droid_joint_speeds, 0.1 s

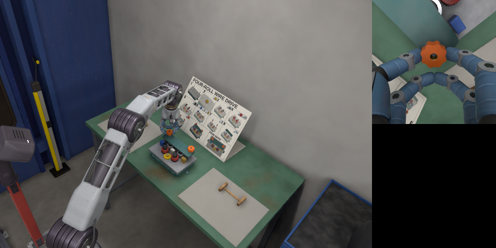R joints -19 48 57 0 75 -122, 973 231 114, 0 1 -100, -77 64 1, 25, tips 18 -21 146, 18 21 146, -18 5 141, -18 -5 141. Torso joints 378. Base. Camera 132 -569 1156, 59 48 -65, 69 -72 9

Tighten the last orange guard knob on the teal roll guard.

[0.07, 0.01, -0.02, 0.04, 0.01, 1.98, 0.92, 0.004, -0.010, 0.010, 0.000, 0.021, 0.015, 0.000, 0.021, 0.015, 0.000, -0.016, 0.011, 0.000, 0.000, 0.000, 0.00]
